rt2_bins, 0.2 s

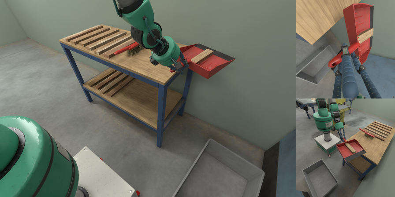R 745 -217 896, 66 -22 -72, 75 26 61, 32. Camera 178 -434 1274, 56 43 -71, 59 -81 -3

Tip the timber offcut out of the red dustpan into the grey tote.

0 121 95 112 128 127 115 255
